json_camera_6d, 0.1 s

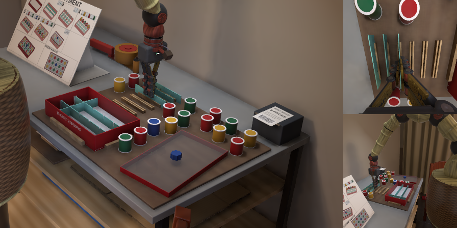R -73 -80 1919, -7 87 49, -74 28 -61, 1. Base. Camera 913, 7 -87 -49
{"arm": {"position": [-0.073, -0.080, 1.919], "rotation": [0.669, 0.404, -0.624, -0.740, 0.283, -0.610], "gripper": 0.001}, "base": [0.000, 0.000, 0.000]}

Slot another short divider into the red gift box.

{"arm": {"position": [-0.072, -0.111, 1.900], "rotation": [0.653, 0.410, -0.637, -0.754, 0.274, -0.596], "gripper": 0.000}, "base": [0.000, 0.000, 0.000]}
